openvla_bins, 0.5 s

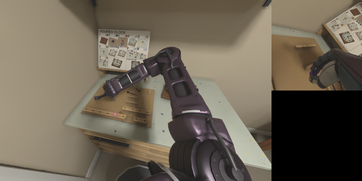R -154 45 596, -2 67 74, -31 -71 63, 10, tips 13 26 104, 21 47 105, 6 49 105, -8 36 47, -18 35 43. Base. Head -34 44. Camera 531, 0 -72 -69

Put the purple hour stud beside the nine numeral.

213 102 155 128 128 128 0 128 128 128 128 128 128 128 128 128 128 128 128 128 128 128 128 128 128 128 128
